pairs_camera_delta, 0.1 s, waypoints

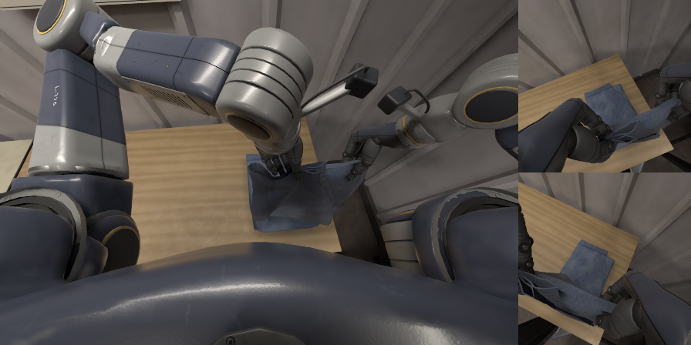R 211 -4 411, -24 79 57, -11 -61 79, 5, tips 12 33 125, 22 53 126, 3 54 127, -13 49 122, -28 49 109. L 77 -7 367, 36 68 64, 14 64 -75, 4, tips 15 -34 126, 21 -51 126, 4 -53 127, -13 -48 122, -28 -49 110. Base. Head 0 66. Camera 1608, 0 -41 -91

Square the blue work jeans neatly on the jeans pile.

R: position x=+0 y=+1 z=+3 rotation rx=-1.3 ry=-0.3 rz=-1.6 grip=-5 thumb thumb_x=+5 thumb_y=+22 thumb_z=-7 index index_x=-2 index_y=-12 index_z=-5 middle middle_x=+1 middle_y=-7 middle_z=-4 ring ring_x=+0 ring_y=-1 ring_z=-1 little little_x=+0 little_y=+0 little_z=+0 | L: position x=+1 y=+4 z=-2 rotation rx=-1.6 ry=-0.2 rz=-1.6 grip=-4 thumb thumb_x=+3 thumb_y=-25 thumb_z=-9 index index_x=-1 index_y=+13 index_z=-5 middle middle_x=+1 middle_y=+9 middle_z=-5 ring ring_x=+0 ring_y=+1 ring_z=+0 little little_x=+0 little_y=-1 little_z=+0 | base forward=+0 left=+0 turn_left=+0.0 | head pan=-0.4 tilt=-0.7
